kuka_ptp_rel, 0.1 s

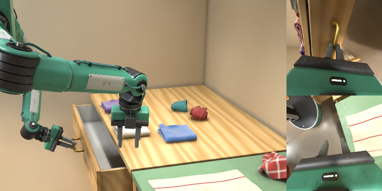R joints 74 80 -91 111 90 -71 -49, 471 -432 320, -2 17 -99, 98 -18 -5, 40. L joints 28 42 -113 102 -49 -82 36, 357 212 50, 89 0 -46, -46 -1 -89, 12. Torso joints 751. Base. Camera 203 -1596 846, 25 92 -30, 97 -26 0

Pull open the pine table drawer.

L: PTP_REL {A1 -0.23, A2 0.02, A3 -0.05, A4 0.08, A5 -0.21, A6 -0.21, A7 0.01}
L: GRIP(5.9)
